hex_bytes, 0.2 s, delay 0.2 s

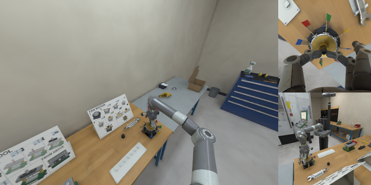R 115 751 613, 0 100 0, -11 0 99, 11, tips 0 -20 158, 30 95 176, 0 14 160, -30 95 176. Base. Camera 870, 0 54 84, 100 0 0

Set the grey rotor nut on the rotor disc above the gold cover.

8007F68028037FBD1FFF8800800800800800800800800800800800800800800800
